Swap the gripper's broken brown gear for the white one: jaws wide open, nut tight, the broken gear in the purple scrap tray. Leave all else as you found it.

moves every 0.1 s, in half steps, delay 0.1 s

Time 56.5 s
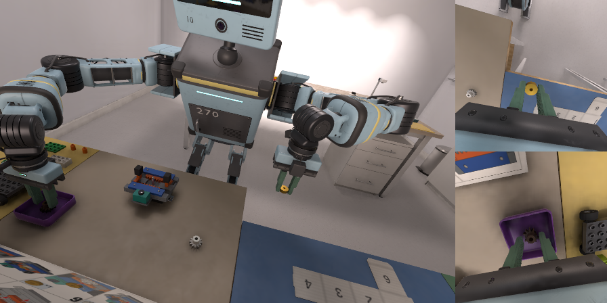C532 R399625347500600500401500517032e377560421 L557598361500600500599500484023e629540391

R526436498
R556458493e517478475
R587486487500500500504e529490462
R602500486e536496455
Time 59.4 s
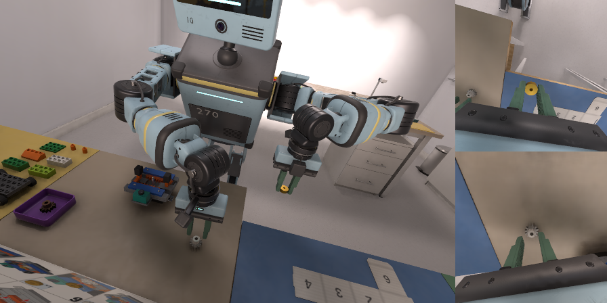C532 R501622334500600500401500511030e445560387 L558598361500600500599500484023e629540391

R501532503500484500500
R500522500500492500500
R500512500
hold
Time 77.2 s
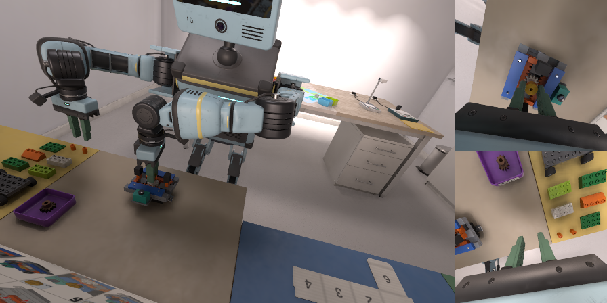C532 R401599392500600500403500525027e362553459 L460613374500600500490500401023e537548371

L503500499500610500500
L503500499500612500500e506500499
L504500498499612502500
L502500497500610500500
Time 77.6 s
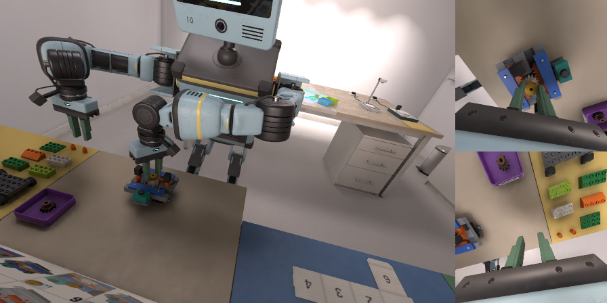C532 R401599392500600500403500525027e362553459 L460613374500600500420500441023e537550371

L502500497500610500500
L502500497499610502500
L502500497499610502500
L501500498499610502500
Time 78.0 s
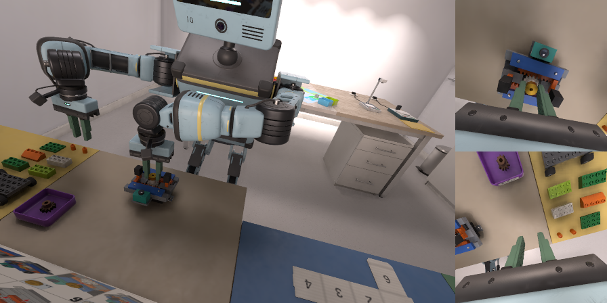C532 R401599392500600500403500525027e362553459 L461613374500600500402500519023e537551370

L501500498499604502500
L501500498499592502500
L501500498500558500500
L501500498500524500515
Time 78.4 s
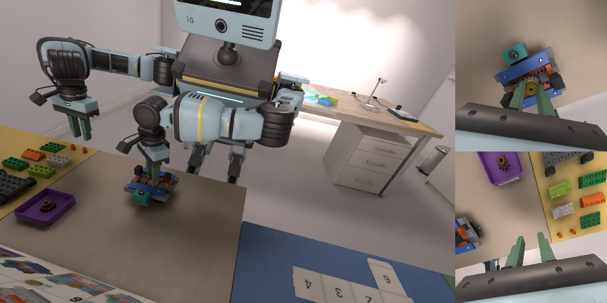C532 R401599392500600500403500525027e362553459 L461613374500600500438500579023e538553370

L501500498500506500508
hold
hold
L500500500500492500500
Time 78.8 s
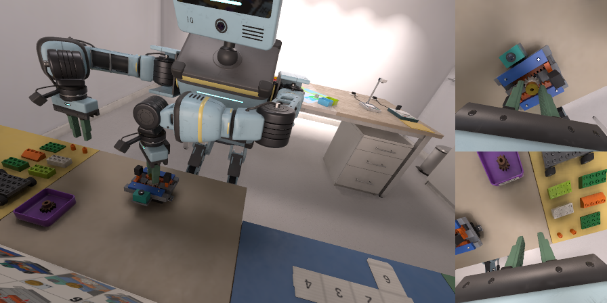C532 R401599392500600500403500525027e362553459 L461613374500600500443500582031e538553370

L500500500500456500500
L500500500500416500500e500492500
L500500500500396500500
L499500502501392498500
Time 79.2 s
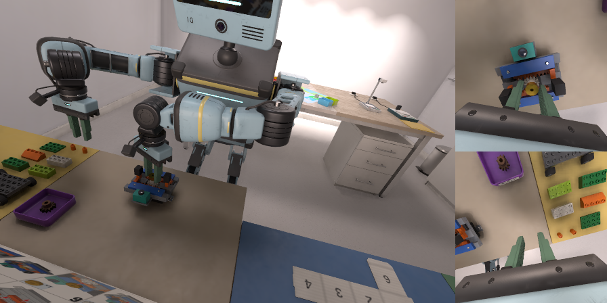C532 R401599392500600500403500525027e362553459 L461613374500600500414500551031e538552370

L500500500501392498500
L500500500500392500500e497492501
L500500500500392500500
L500500500500392500500
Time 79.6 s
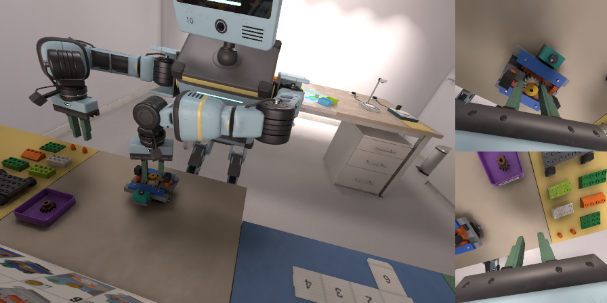C532 R401599392500600500403500525027e362553459 L461614374500600500404500473031e538551370

L500500500500394500500
L500500500500394500500e499488502
L500500500500394500500
L500500500500392500500
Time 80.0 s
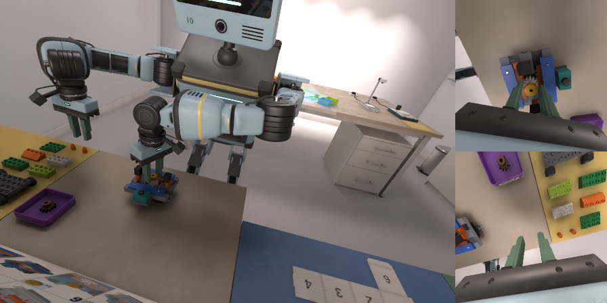C532 R401599392500600500403500525027e362553459 L461614374500600500452500412031e537549370

L500500500501392498500
L500500500501392498500
L500500500500392500500
L500500500500392500500e499486502
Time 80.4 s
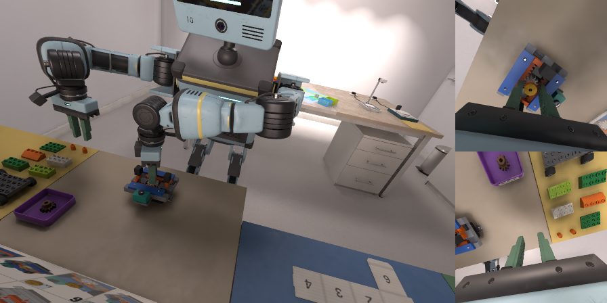C532 R401599392500600500403500525027e362553459 L461614374500600500530500405031e537548371

L500500500500392500500
L499500502500394500500
L500500500500394500500
L500500500501392498500
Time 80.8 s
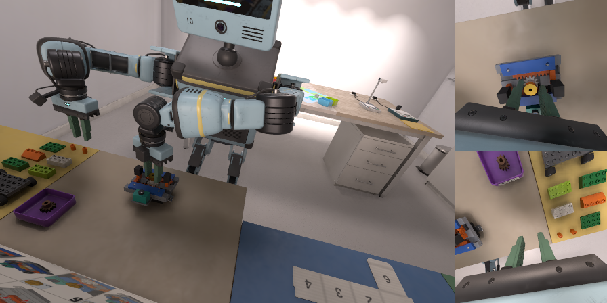C532 R401599392500600500403500525027e362553459 L461614374500600500590500456031e537545371

L500500500501392498500
L500500500500392500500e497480505
L500500500500394500500
L500498500500394500500
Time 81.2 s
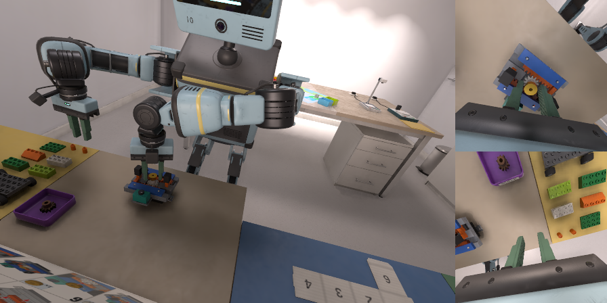C532 R401599392500600500403500525027e362553459 L461613374500600500594500535031e536543372

L500500500501394498500
L500500500501398498500
L500500500500436500500
L500500500500478500500
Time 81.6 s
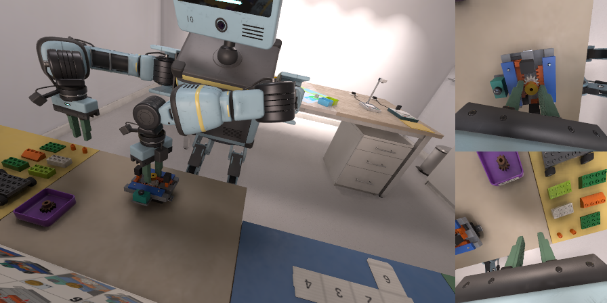C532 R401599392500600500403500525027e362552459 L461614374500600500545500589031e535539373

L500500500
L500500500500500500469
hold
hold
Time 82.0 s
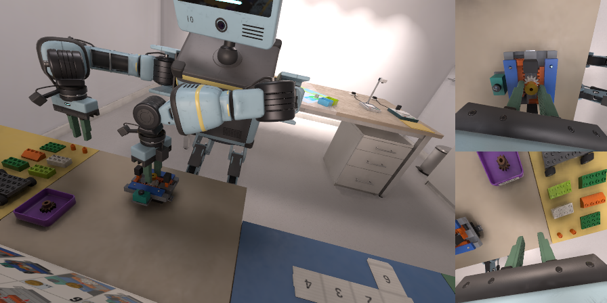C532 R401599392500600500403500525027e362552459 L461614374500600500542500591024e535539373

hold
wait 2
L500500500500534500500
L500500500500568500500
L500500500500590500500
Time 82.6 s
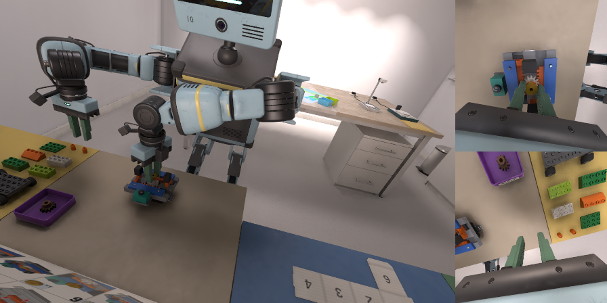C532 R401599392500600500403500525027e362552459 L461614374500600500551500586023e535540373

L500500500499602502500
L500500500499610502500
L500500500500612500500
L502500501500612500500
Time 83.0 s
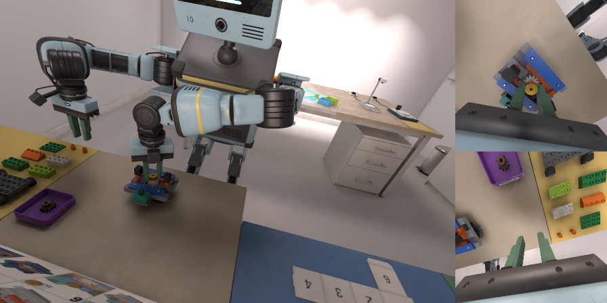C532 R401599392500600500403500525027e362552459 L461614374500600500595500530023e536543372

L502500501501610503500
L502500501502612501500
L502500501500612500500e501508498
L502500501500610500500
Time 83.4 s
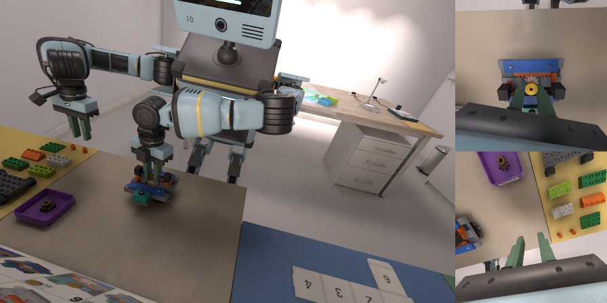C532 R401599392500600500403500525027e362552459 L460614374500600500586500449023e537546371

L503500499500612500500
L503500499499610502500
L503500499499610502500
L503500499500610500500
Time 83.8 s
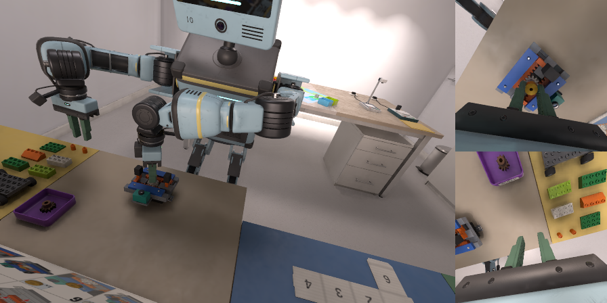C532 R401599392500600500403500525027e362553459 L460614374500600500521500402023e537548371

L503500499500610500500
L504500498500610500500e501504498
L504500498500610500500
L504500498500610500500
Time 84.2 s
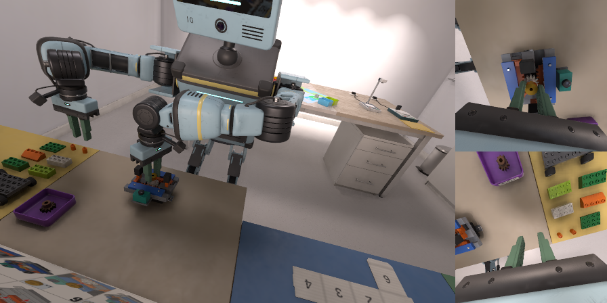C532 R401599392500600500403500525027e362553459 L460614374500600500442500419023e537550370

L502500497499612502500
L502500497499612502500
L502500497499610502500
L502500497499610502500e503498499
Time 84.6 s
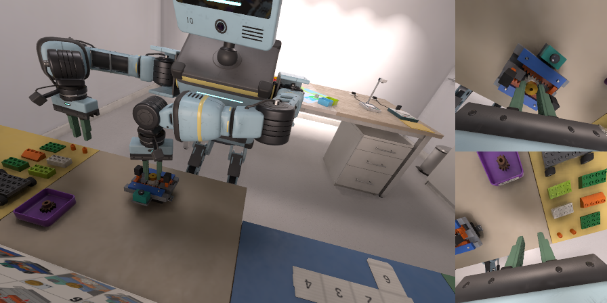C532 R401599392500600500403500525027e362553459 L460614374500600501401500488023e537552370

L502500497499610502500
L502500497499604502500
L499500497499590502500
L499500497499556502500
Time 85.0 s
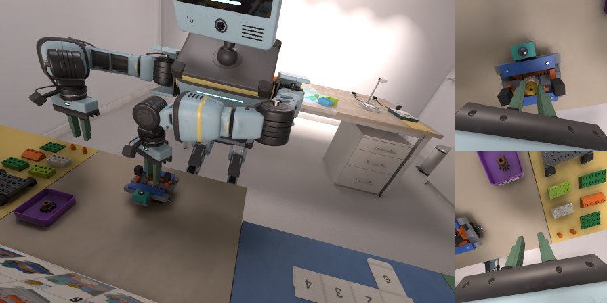C532 R401599392500600500403500525027e362553459 L461614374500600500423500564023e538552370

L499500497499524502514
L499500497499506502508
hold
hold
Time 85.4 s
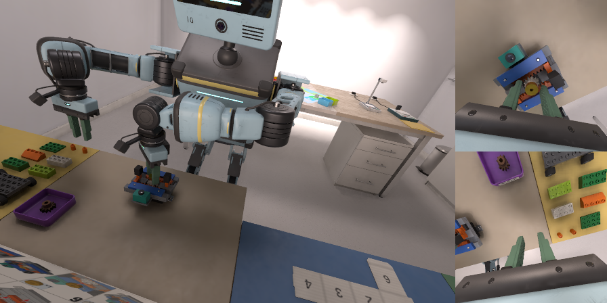C532 R401599392500600500403500525027e362553459 L461614374500600500443500582032e538553370

L502500501500492500500
L500500500500456500500
L500500500501416498500
L500500500501396498500
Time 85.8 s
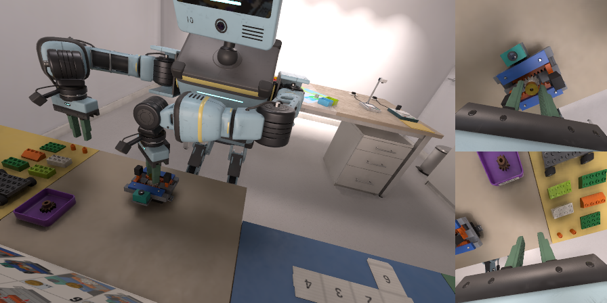C532 R401599392500600500403500525027e362553459 L461614374500600500432500573031e538553370

L500500500500392500500
L500500500500392500500e500492500
L500500500500392500500
L500500500500394500500
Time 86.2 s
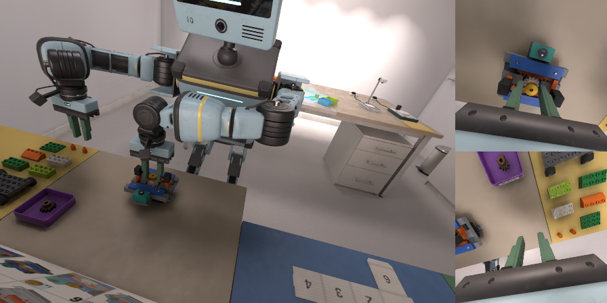C532 R401599392500600500403500525027e362553459 L461614374500600500400500503031e538552370

L500500500500394500500
L500500500501392498500e499490502
L500500500501392498500
L500500500500392500500
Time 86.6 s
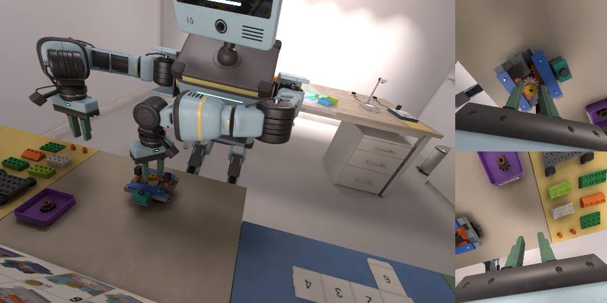C532 R401599392500600500403500525027e362553459 L461614374500600500428500430031e537550370

L500500500500392500500
L500500500500392500500
L499500502500394500500e501484503
L499500502500394500500
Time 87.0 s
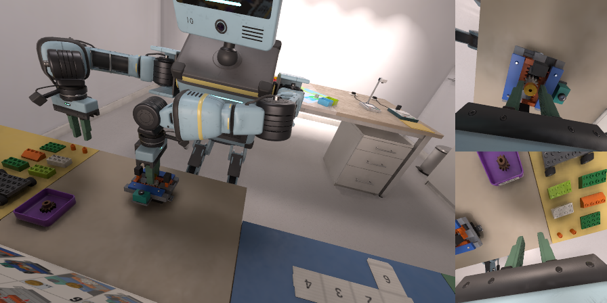C532 R401599392500600500403500525027e362553459 L461614374500600500501500400031e537549371

L500500500500392500500
L500500500501392498500
L501498498501394498500
L500500500500394500500
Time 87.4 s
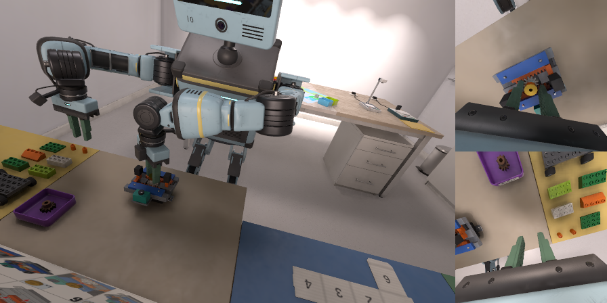C532 R401599392500600500403500525027e362552459 L461614374500600500573500432031e537546371

L500500500500392500500
L500500500500392500500
L500500500501392498500e497480505
L500500500501394498500
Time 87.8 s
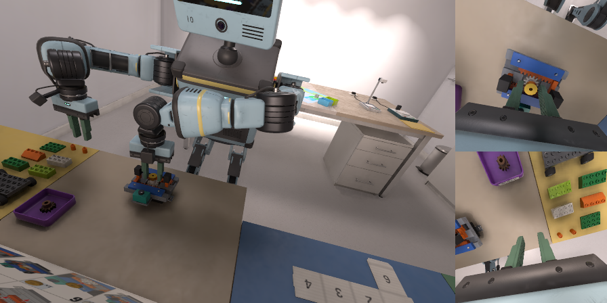C532 R401599392500600500403500525027e362552459 L461614374500600500600500505031e537544371

L500500500500394500500
L500500500500392500500
L500500500501400498500
L500500500501438498500
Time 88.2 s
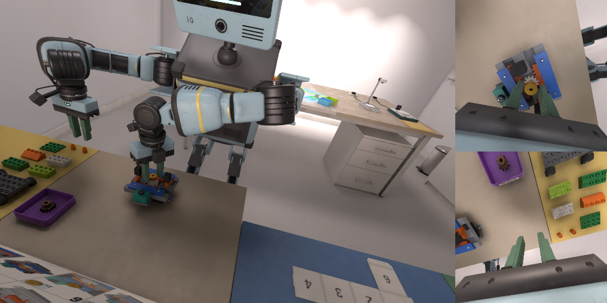C532 R401599392500600500403500525027e362553459 L461614374500600500573500568031e536541372

L500500500500478500500
hold
L500500500500500500469
hold
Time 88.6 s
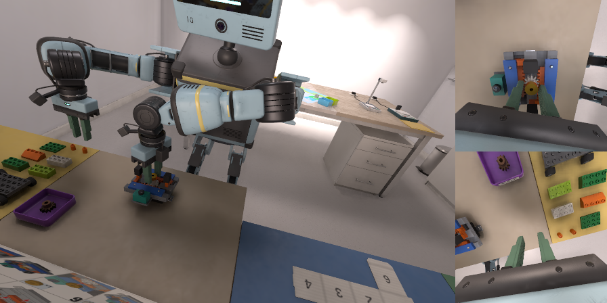C532 R401599392500600500403500525027e362553459 L461614374500600500542500591031e535540373

hold
hold
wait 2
L500500500500534500500
L500500500500568500500
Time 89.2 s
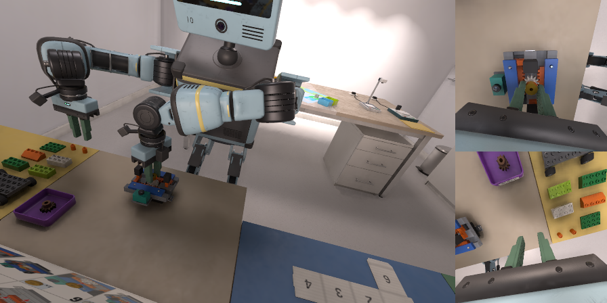C532 R401599392500600500403500525027e362553459 L461614374500600500542500591023e535540373

L500500500499590502500
L500500500499604502500
L500500500499610502500
L500500500500610500500
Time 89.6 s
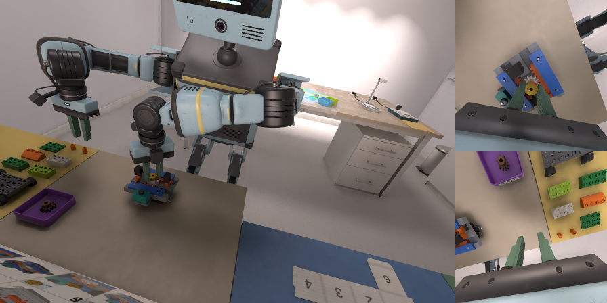C532 R401599392500600500403500525027e362553459 L461614374500600500588500548023e536542372

L502500501500610500500
L502500501501612503500
L502500501502610501500
L502500501500610500500e503502499
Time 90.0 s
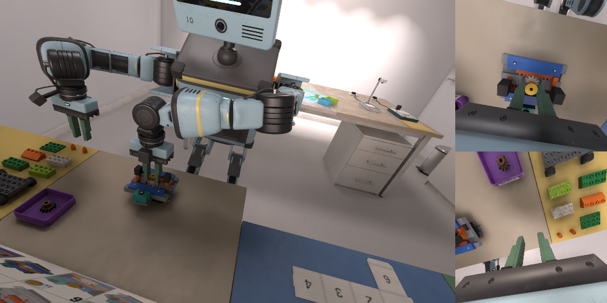C532 R401599392500600500403500525027e362553459 L460614374500600500595500468023e537546371

L502500501500612500500
L503500499500612500500
L503500499500610500500
L503500499499610502500
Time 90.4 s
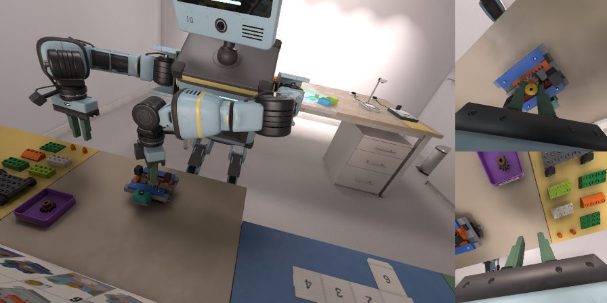C532 R401599392500600500403500525027e362553459 L460614374500600500540500408023e537547371

L503500499499612502500
L504500498500610500500
L504500498500610500500
L504500498500610500500
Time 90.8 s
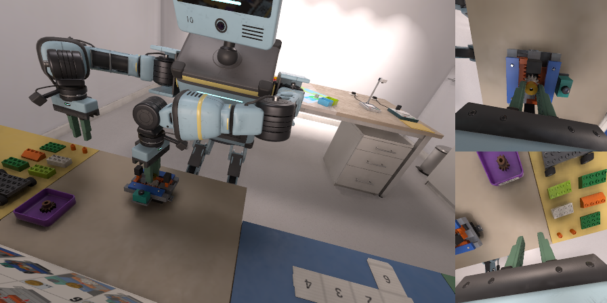C532 R401599392500600500403500525027e362553459 L460614374500600500460500408023e537550371

L504500498500610500500
L502500497499612502500
L502500497499610502500
L502500497499610502500e501500498
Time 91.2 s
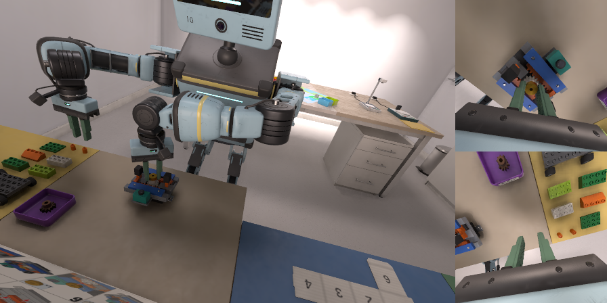C532 R401599392500600500403500525027e362553459 L460614374500600501405500468023e537552370

L502500497499610502500
L502500497499610502500
L501500496499602502500
L501500496499592502500
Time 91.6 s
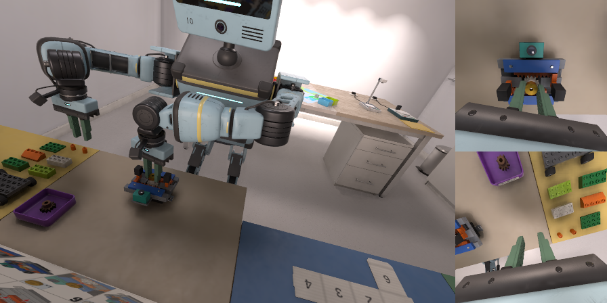C532 R401599392500600500403500525027e362553459 L461614374500600501412500548023e537553370

L499500497499558502500
L499500497499524502514
L499500497499506502508
hold
